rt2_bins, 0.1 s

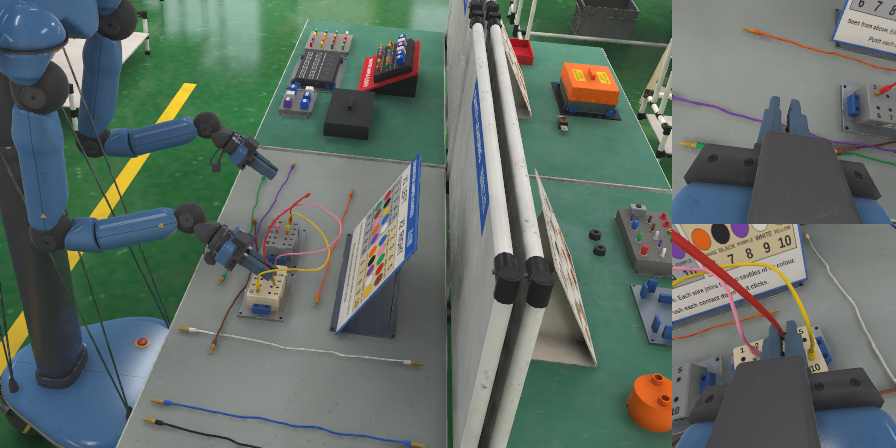R 556 -197 93, 87 -15 -47, -17 -98 0, 9. L 480 249 99, 82 0 -58, 0 -100 0, 12. Base. Camera 805 -1577 1189, -6 83 -56, 99 11 6

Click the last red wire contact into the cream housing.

0 128 127 129 129 135 126 254 128 128 128 128 128 128 222 128 128 128
